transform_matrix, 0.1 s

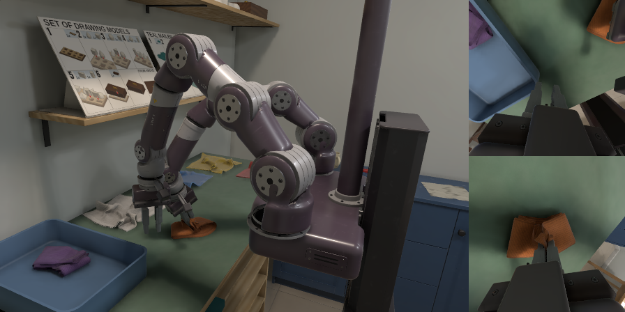R 437 -99 909, -13 -42 -90, -43 -79 43, 7. L 430 121 993, 0 0 -100, -70 -71 0, 22. Base. Camera -78 799 1463, 36 -89 -29, -92 -39 5
right matrix: 0.893 -0.431 -0.128 0.437 -0.443 -0.795 -0.415 -0.099 0.077 0.428 -0.901 0.909; gripper: 0.007
left matrix: 0.712 -0.703 0.004 0.430 -0.703 -0.712 0.003 0.121 0.001 -0.004 -1.000 0.993; gripper: 0.022
base: 0.000 0.000 0.000

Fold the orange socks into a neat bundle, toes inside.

right matrix: 0.903 -0.414 -0.120 0.434 -0.424 -0.803 -0.418 -0.095 0.076 0.428 -0.900 0.908; gripper: 0.006
left matrix: 0.712 -0.703 0.004 0.430 -0.703 -0.712 0.003 0.121 0.000 -0.005 -1.000 0.993
